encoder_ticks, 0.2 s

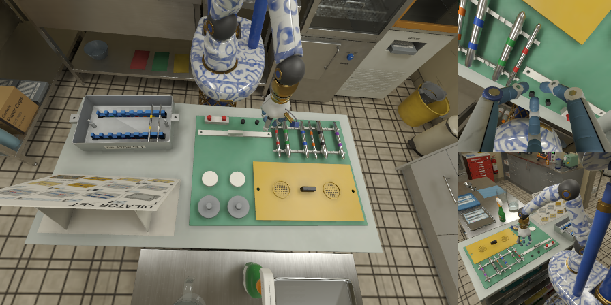R joints -37 16 -10 119 8 45 109, 396 194 106, -1 5 -100, 4 -100 -5, 22, tips 0 -19 146, 16 9 147, -17 9 147. Torso joints 582. Base. Camera 811 1 732, -42 7 -91, -2 100 8
1630,2229,1937,3396,2136,2561,3293,22,0,-19,146,16,9,147,-17,9,147,582,0,0,2048

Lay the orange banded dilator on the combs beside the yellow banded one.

1582,2272,1959,3332,2144,2572,3360,22,0,-19,146,16,9,147,-17,9,146,582,0,0,2048
